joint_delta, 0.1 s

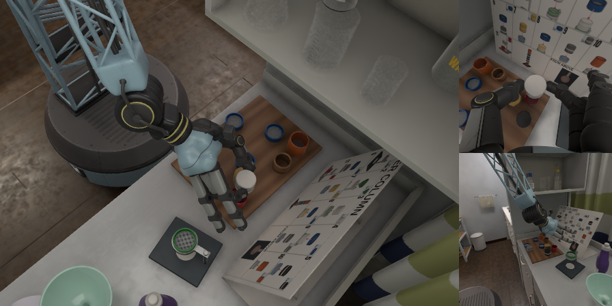R joints 36 43 14 114 -77 -29 118, 785 -158 156, 67 33 -67, 45 -89 1, 37, tips 0 -32 175, 30 105 172, 0 28 177, -30 107 171. Torso joints 498. Camera 968 -471 909, -28 39 -87, 74 67 6

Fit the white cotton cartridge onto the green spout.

R498493480517628509442486t500516495i500497502m500477492r500497501
